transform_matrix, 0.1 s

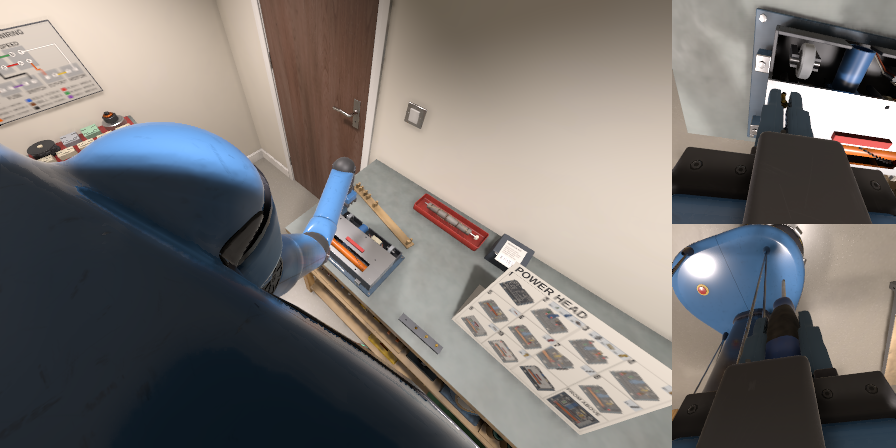R 140 -219 797, 0 0 -100, -9 -100 0, 30. L 534 451 941, 0 0 -100, -1 -100 0, 8. Base. Head 44 56. Camera 82 51 1727, 40 39 -83, 70 -72 0
right matrix: 0.996 -0.087 0.002 0.140 -0.087 -0.996 0.000 -0.219 0.002 0.000 -1.000 0.797; gripper: 0.030
left matrix: 1.000 -0.012 0.002 0.534 -0.012 -1.000 -0.001 0.451 0.002 0.001 -1.000 0.941; gripper: 0.008
base: 0.000 0.000 0.000
head: 0.769 0.975

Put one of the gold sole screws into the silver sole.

right matrix: 0.996 -0.086 0.002 0.140 -0.086 -0.996 0.001 -0.219 0.002 -0.001 -1.000 0.797; gripper: 0.000
left matrix: 1.000 -0.012 0.002 0.534 -0.012 -1.000 0.001 0.449 0.002 -0.001 -1.000 0.941; gripper: 0.000
